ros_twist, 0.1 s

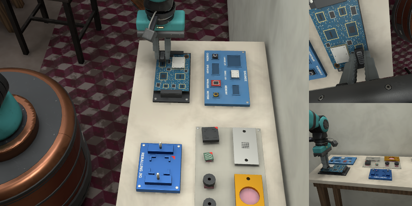R 594 212 52, 0 0 -100, -90 -43 0, 14. Camera 990 -457 799, -34 54 -77, 87 49 -5

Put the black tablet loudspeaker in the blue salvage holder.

twist: {linear: {x: 0.004, y: 0.004, z: 0.005}, angular: {x: 0.00, y: 0.00, z: 0.00}}
gripper: {position: 0.000}
